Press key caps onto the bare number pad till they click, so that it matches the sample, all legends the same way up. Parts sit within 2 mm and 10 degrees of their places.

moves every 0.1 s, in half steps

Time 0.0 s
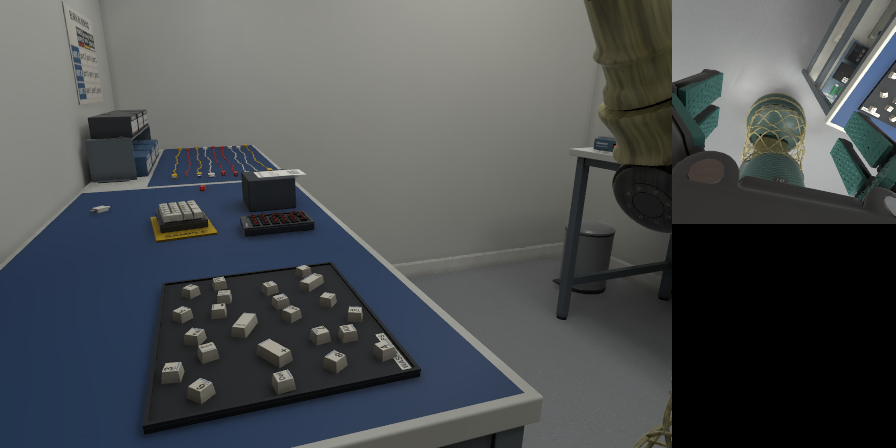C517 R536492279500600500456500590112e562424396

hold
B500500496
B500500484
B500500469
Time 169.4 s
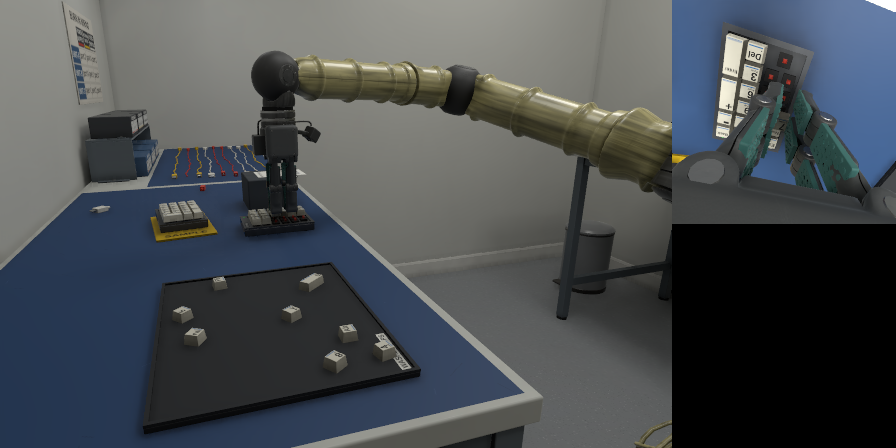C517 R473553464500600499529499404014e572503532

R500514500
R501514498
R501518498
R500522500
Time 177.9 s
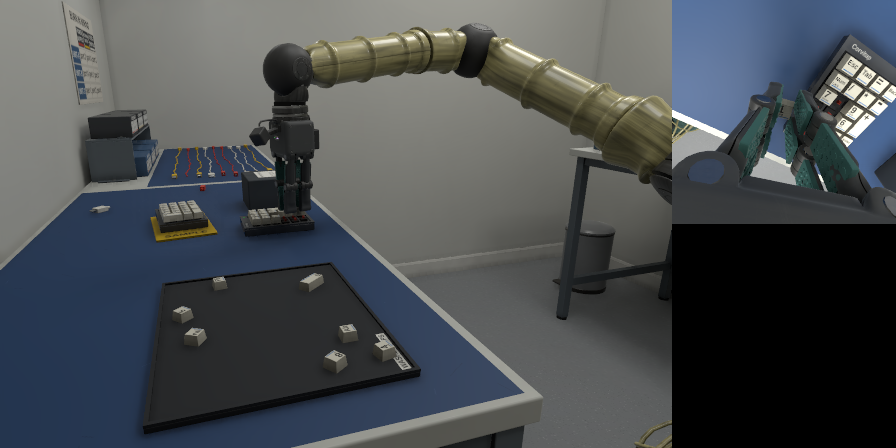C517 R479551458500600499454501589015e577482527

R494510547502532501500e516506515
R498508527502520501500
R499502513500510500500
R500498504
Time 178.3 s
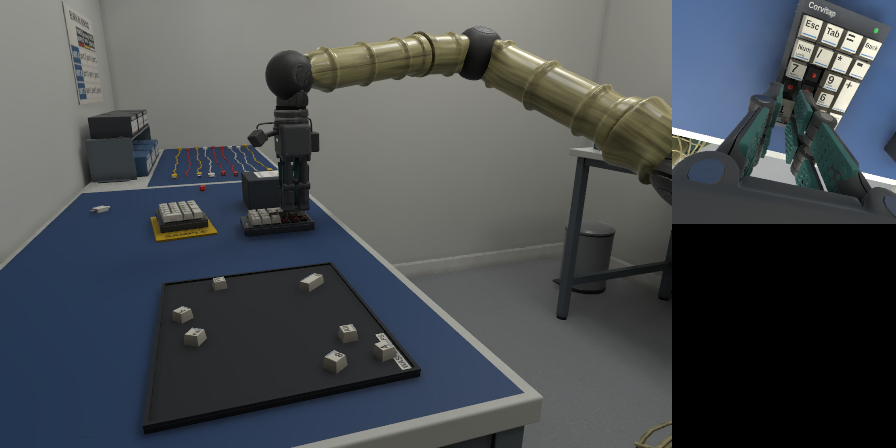C517 R478553465499600499470501595015e580483529

R500500500
hold
hold
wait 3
R501498496
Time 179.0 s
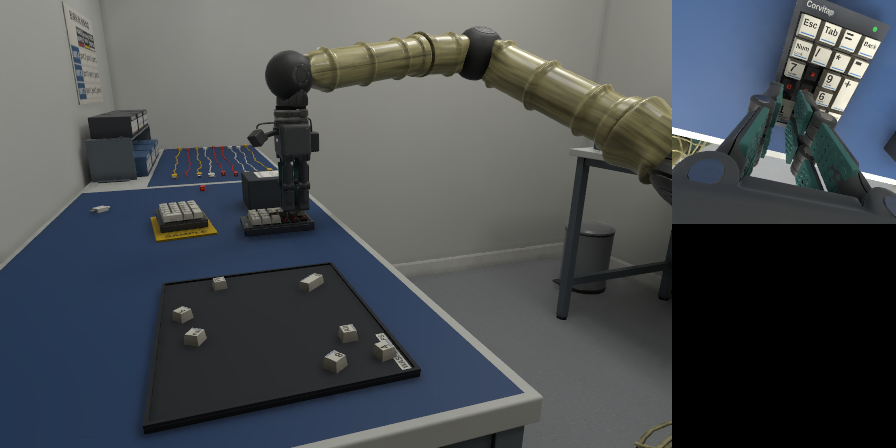C517 R478553466500600499470501595015e580483529

hold
hold
hold
R500508500
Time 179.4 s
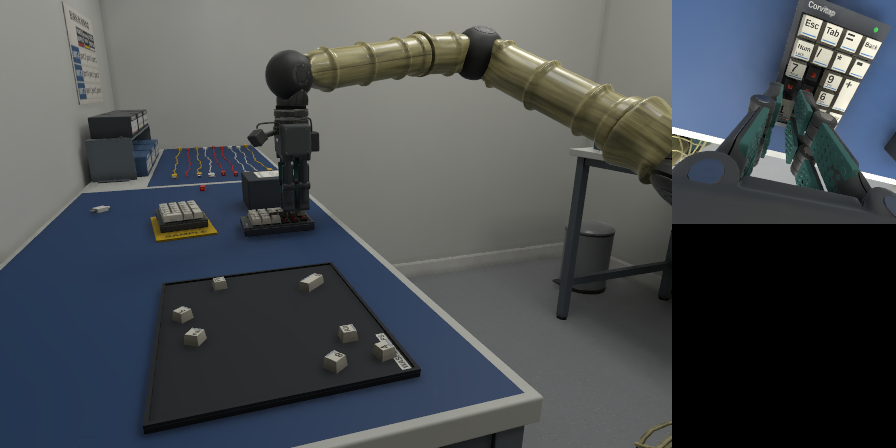C517 R479553465500600499470501595015e580483529

R500514500502502501500
R500516500
R498516499500500500500
R501518498
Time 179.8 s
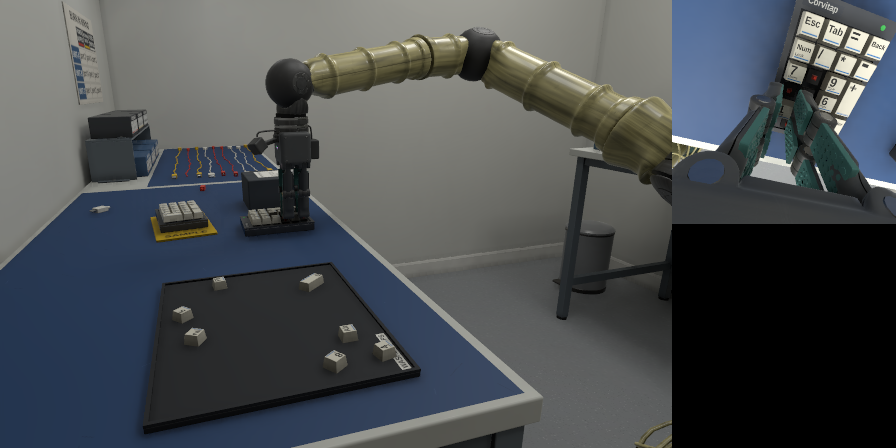C517 R478556466500600500470500596015e580484529

R501518498
R501518498
R501516498
R500510500
R500502500
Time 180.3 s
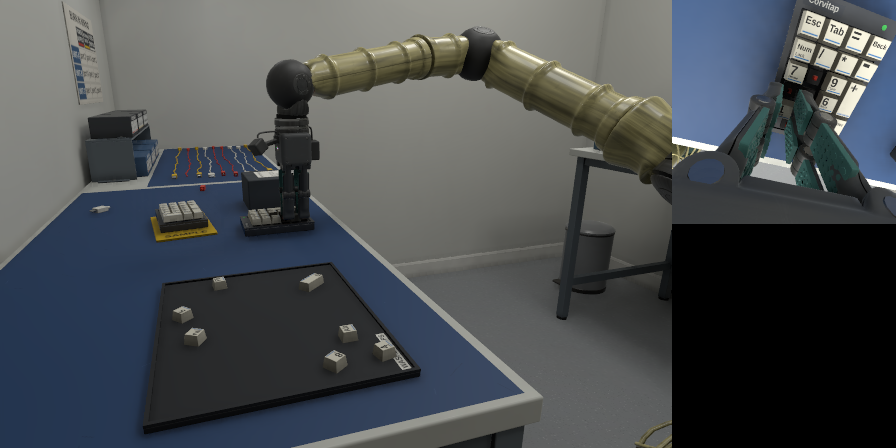C517 R478557466499600500470500596015e580483529

hold
hold
R501502498500500500510
R501502498500500500509
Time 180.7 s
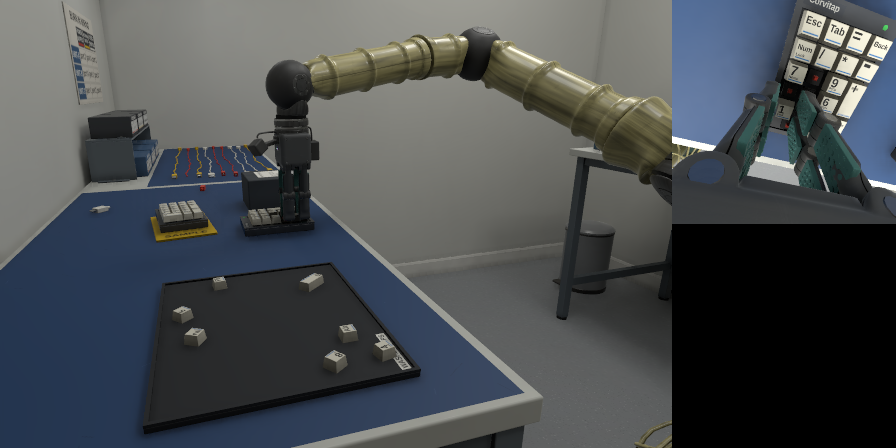C517 R478557465500600500470500596024e580483529

hold
hold
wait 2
R500498500
R501494498e499504502
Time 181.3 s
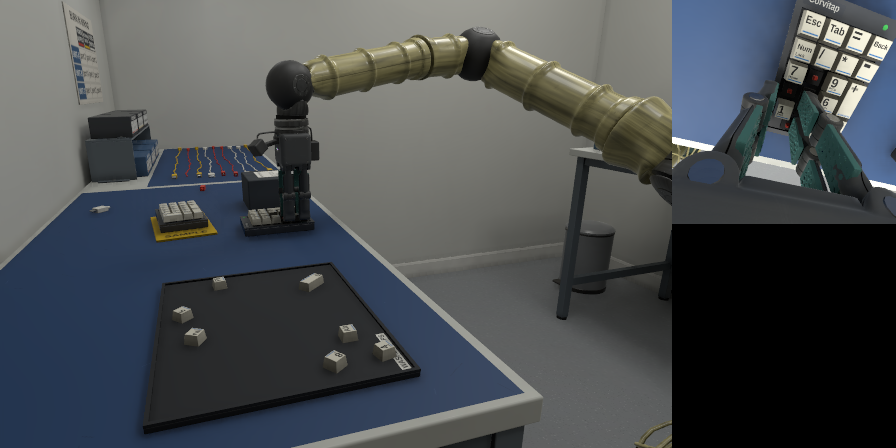C517 R478557466500600500470500596024e580483529

R501488496e499502502
R503478486e500492496
R508470469500498500500e496484488
R518472438500496500500e490480481
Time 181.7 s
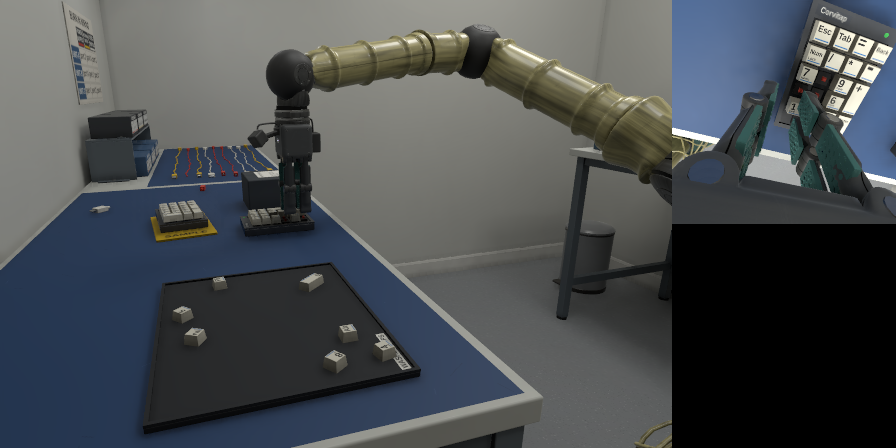C517 R480552461500600500470500595024e579482528

R527480410500496500500e481474471
R536490387500494500500e473470459
R539496373500492500500e466470450
R540500370500492500500e462472444
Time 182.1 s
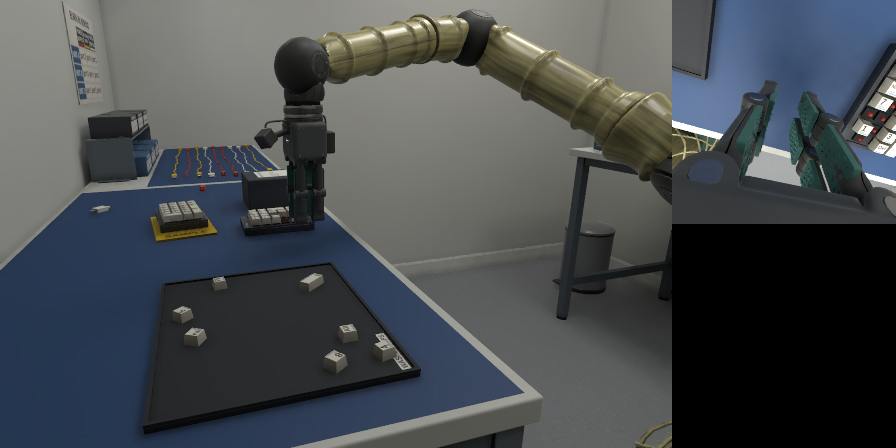C517 R487550435499600500465500594024e574476520

R540500370498492499500e459472439
R541500368498492499500e457472434
R541500368498492499500e458472427
R539500369498492499500e458472421
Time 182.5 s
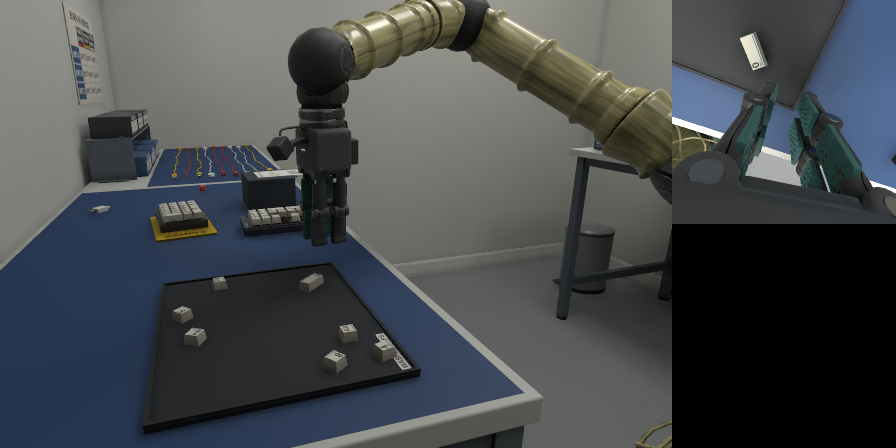C517 R496550406500600500459500591024e564469505

R539500369498494499500e458474417
R539502369498494499500e457478412
R540506370500492500500e459482409
R539512373500492500500e462486406
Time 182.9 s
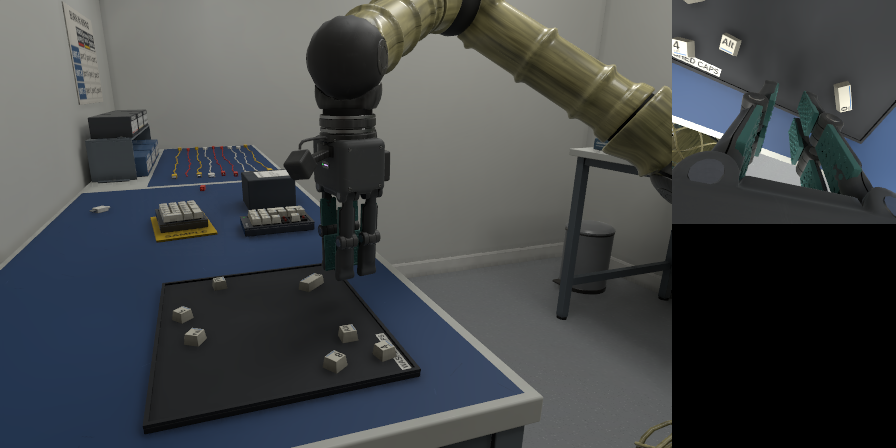C517 R504551378500600501454499589024e555463485

R536516381498492499500e465492409
R532520397498494499500e469498419
R525522413498496499500e474500430
R519520436498496499500e479504449
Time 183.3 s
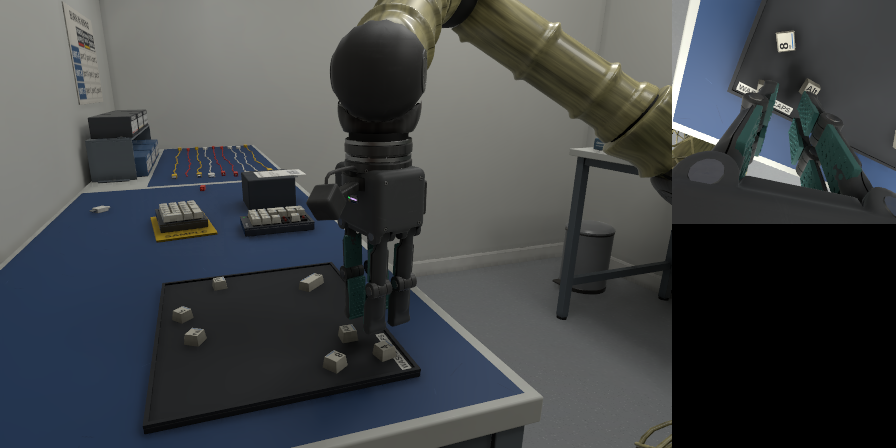C517 R511556356500600501450500587024e548462466

R512516458
R506508479497498501500
R502504490
hold
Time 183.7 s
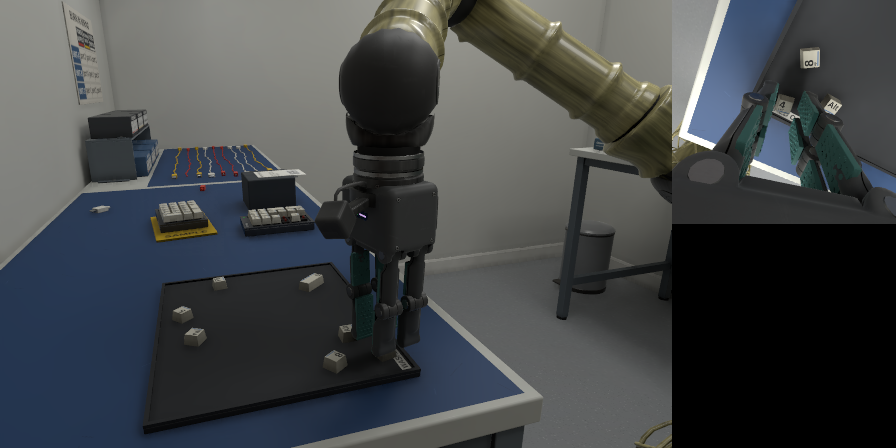C517 R512558352500600500449500586024e546462461

hold
hold
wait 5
R501504503
R501510503
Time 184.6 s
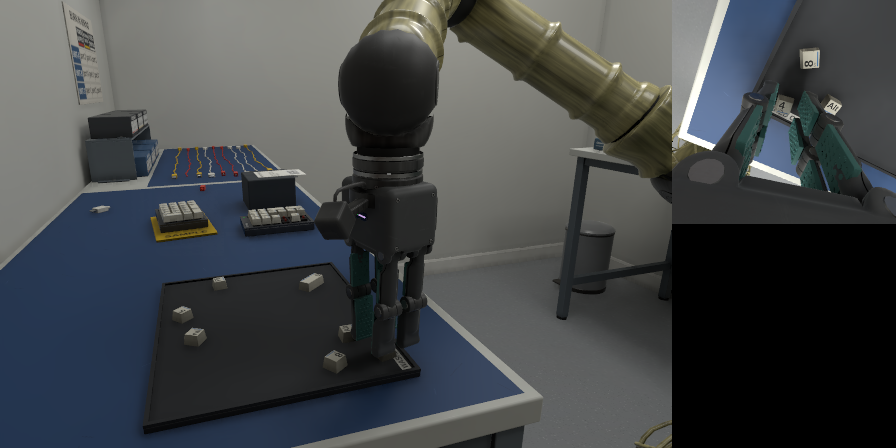C517 R512558352500600500449500586024e546462461

R500512500
R500510500
R500506500
hold
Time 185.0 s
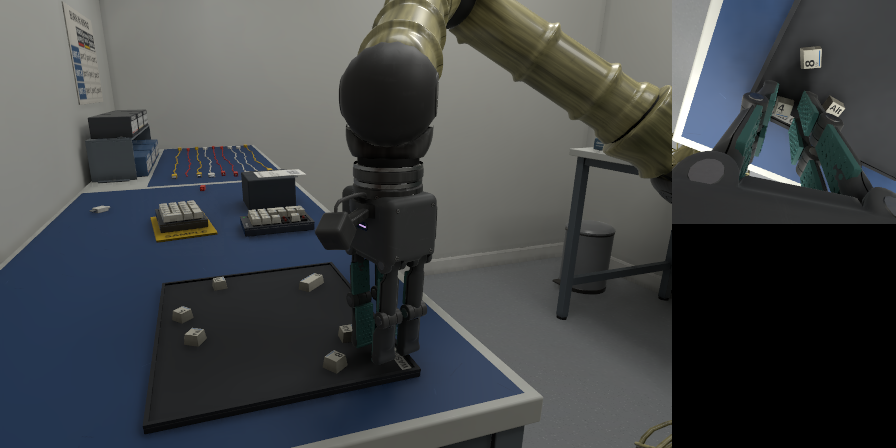C517 R512560352500600500449500586024e545463461

hold
R501500498500500500476
hold
hold
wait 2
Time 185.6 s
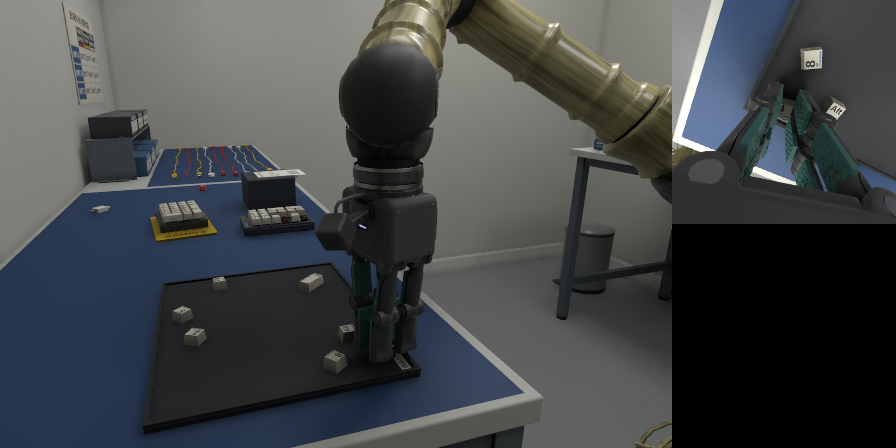C517 R512560352500600500449500586015e545463461

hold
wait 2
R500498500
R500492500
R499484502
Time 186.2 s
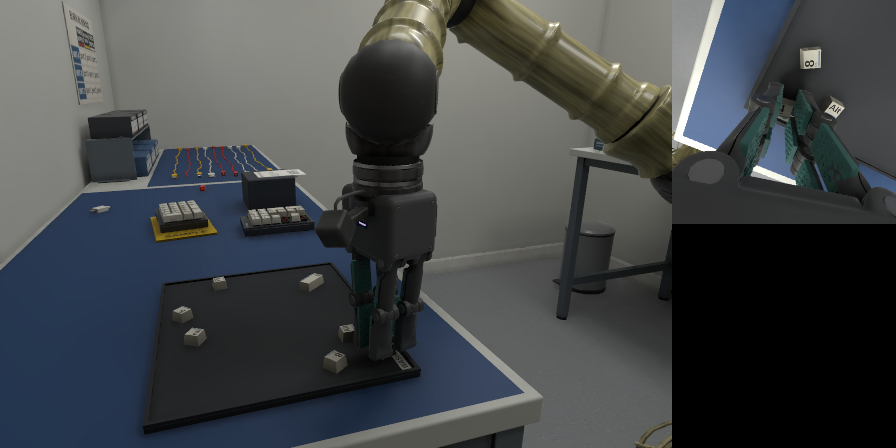C517 R512559352500600500449500586015e546463461

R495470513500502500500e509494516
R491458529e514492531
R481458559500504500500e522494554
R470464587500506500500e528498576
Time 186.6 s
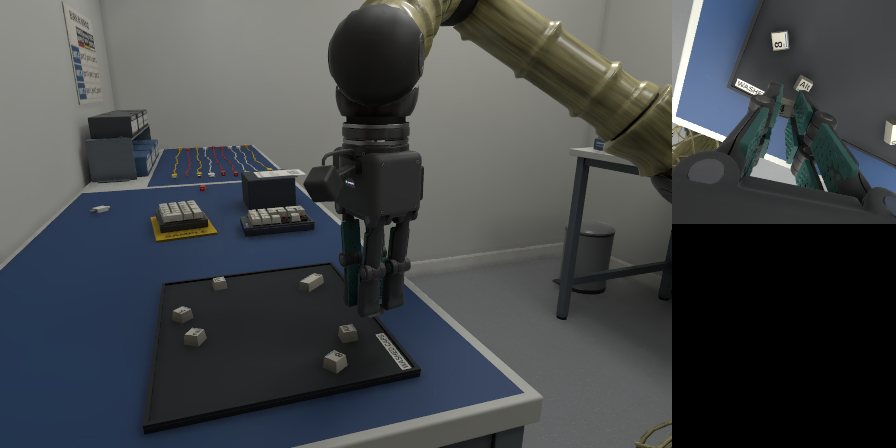C517 R509552359500600499451500587015e549461468

R461478611501506498500e530508589
R456490622501506498500e532516594
R455498626502508501500e533522592
R457500627502508501500e535522587
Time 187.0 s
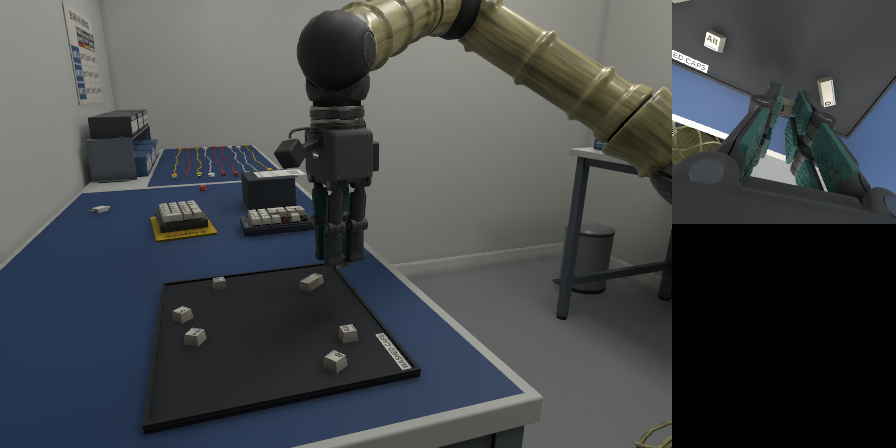C517 R499549389500600499456501590015e556465489

R457500627502508501500e536524583
R454500628502508501500e537526577
R455500626502506501500e537526570
R455500626502506501500e536526566
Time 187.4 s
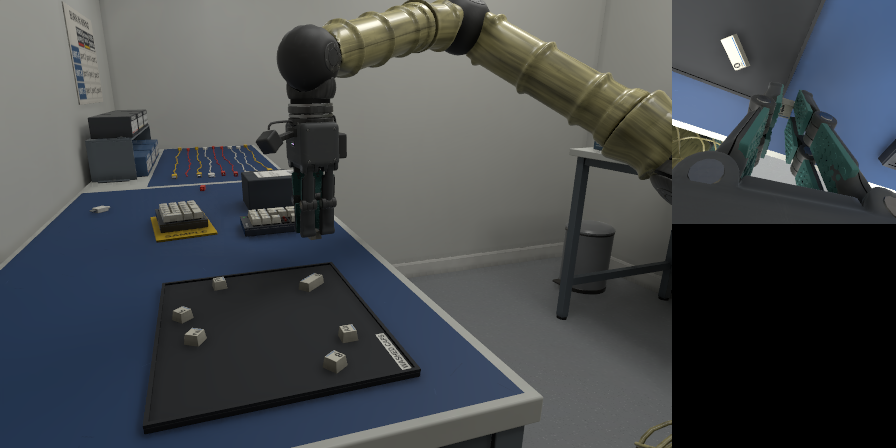C517 R490549418500600499461501592015e565471507

R455500626502508501500e534528561
R457502627502508501500e532528556
R456506622502508501500e529528548
R459508615502508501500e523526539
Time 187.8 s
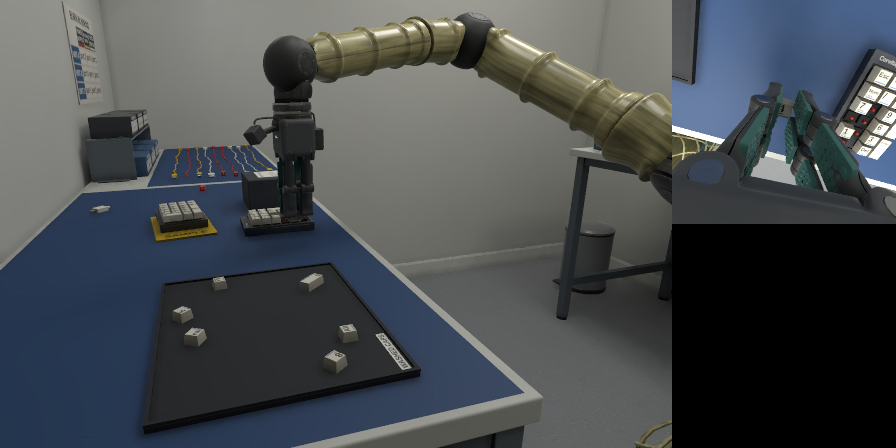C517 R481549446500600499467501594015e573477520

R463512599502506501500e518524531
R470512581502504501500e513520522
R479512558e507516516
R485508539502502501500
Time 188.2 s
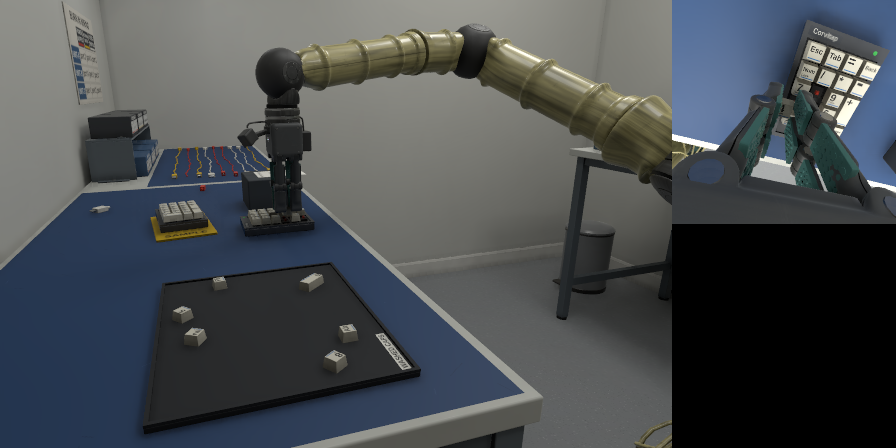C517 R475552462500600499470501595015e576482526

R492504520
R497502507
hold
R498498499
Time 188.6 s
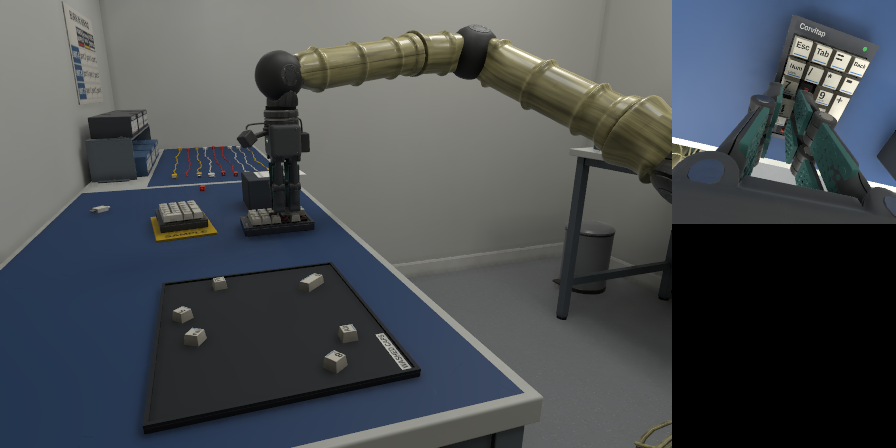C517 R474553464500600500470500595015e576483526

hold
hold
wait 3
R501498496
hold
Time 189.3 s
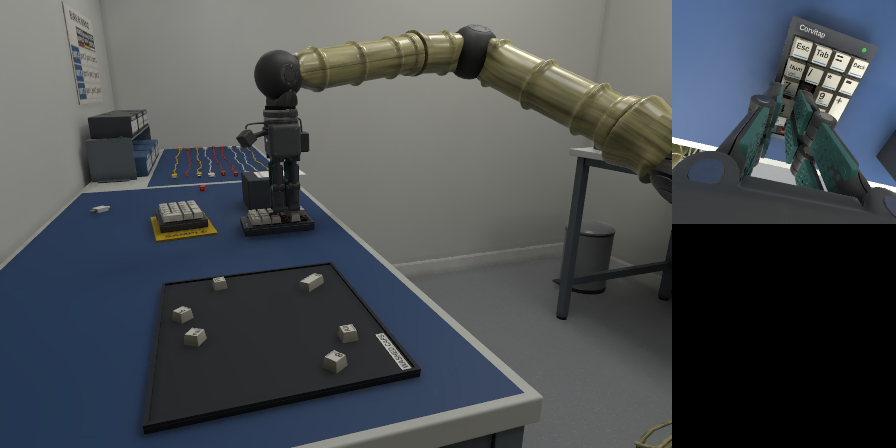C517 R474553464500600500470500595015e576482526

hold
hold
R500506500
R500514500500502500500
R501514498
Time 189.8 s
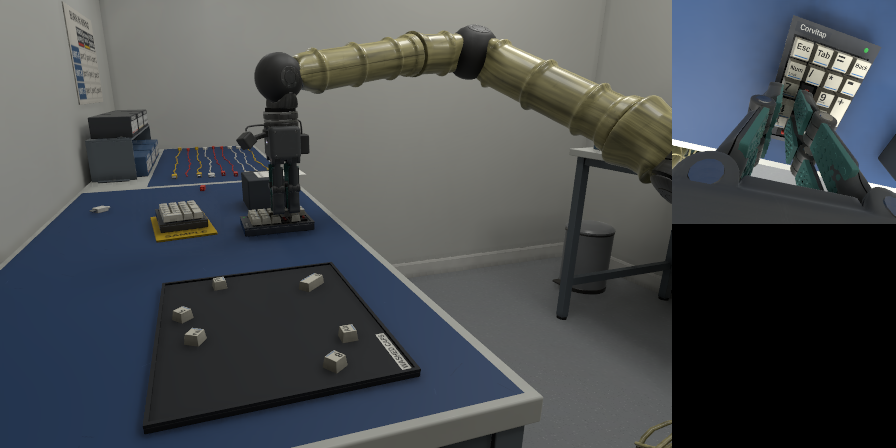C517 R474554464500600500470500595015e576483526

R501510498
hold
hold
hold
R500500500500500500510
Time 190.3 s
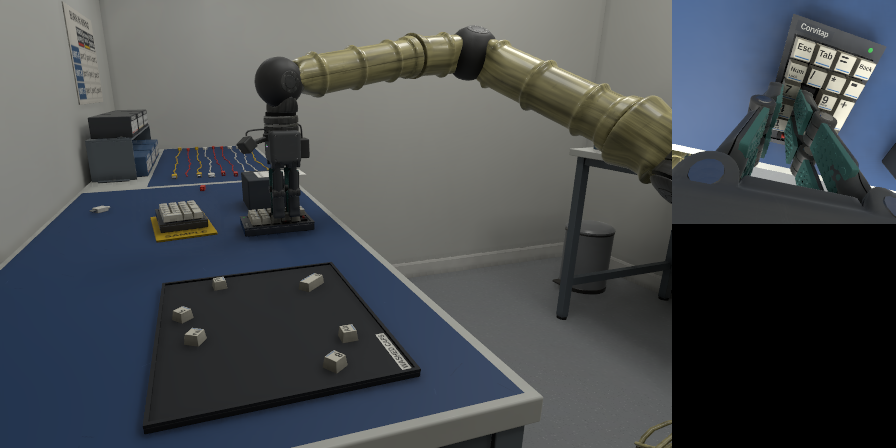C517 R474555464500600500471500596015e576483526

R500500500500500500509
hold
hold
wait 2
R500496496
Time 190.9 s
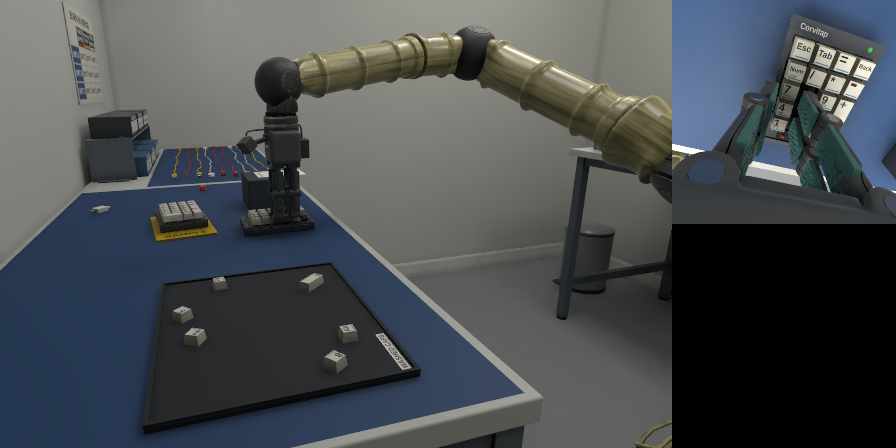C517 R474556464500600499471500596024e576483526

R499490491
R496488483
R489492472
R489498472e482500485
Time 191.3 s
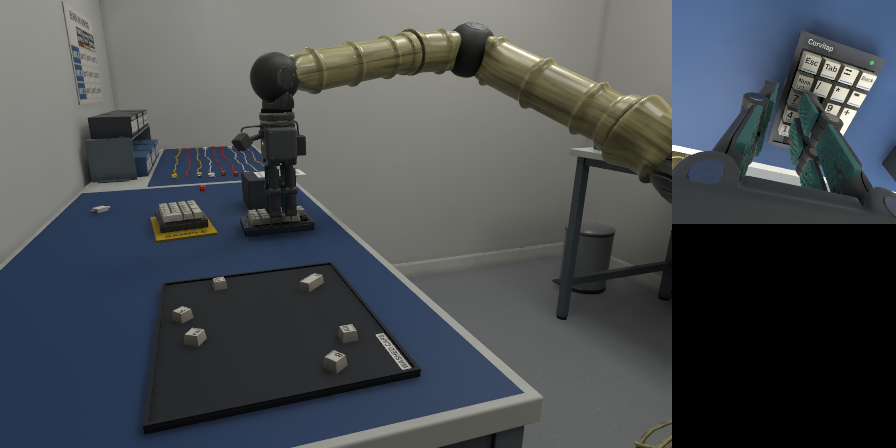C517 R472554460500600500471500596024e574482524

R494504483
R498512493
R500520496
R501520498
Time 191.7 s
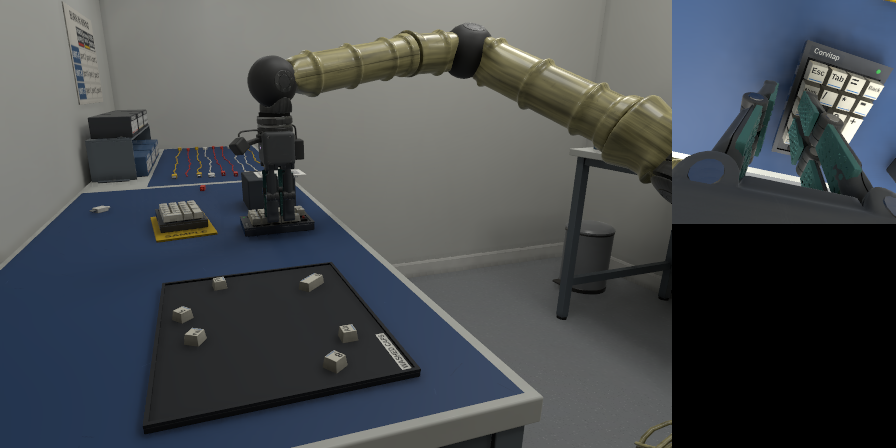C517 R472555458500600500471500596024e572482523

R501520498
hold
hold
R500514500
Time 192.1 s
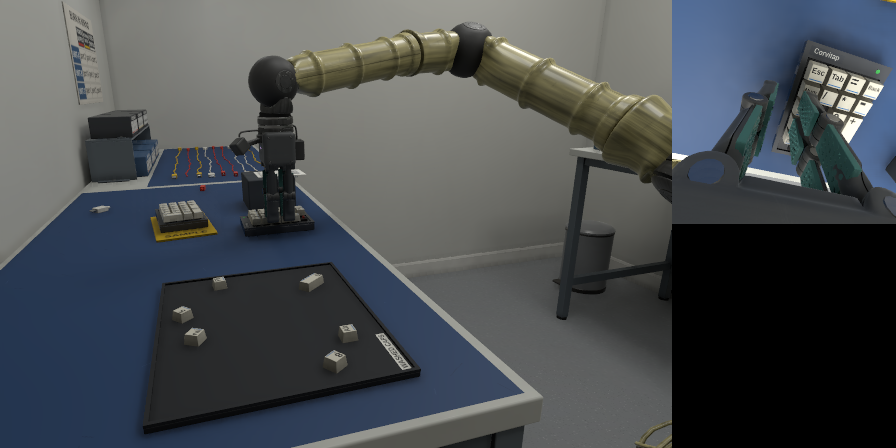C517 R472555458499600501471499596024e572482522

R501508498498498499500
R503492486498496499500
R507478471497492497500
R517470445498482499500e491490486
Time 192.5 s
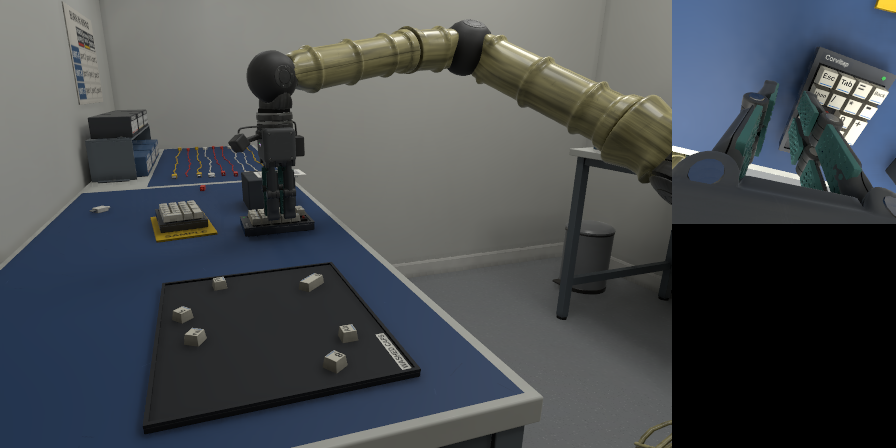C517 R472553455500600500468500595024e572481521

R526474418500472500500e485488479
R531488398500466500500e476484467
R534498387498464499500e470484460
R537502384498462499500e468486455
